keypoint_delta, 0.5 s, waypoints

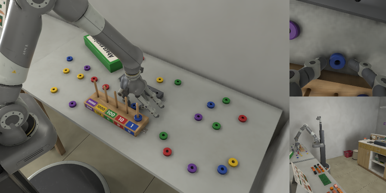R -65 854 748, 0 100 0, 91 0 -42, 44, tips 0 -35 176, 30 125 157, 0 32 178, -30 125 157. Base. Camera 880, -1 73 68, 100 2 0

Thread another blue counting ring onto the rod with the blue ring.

R500505500525499489477499511t500509500i500500500m500490500r500500500
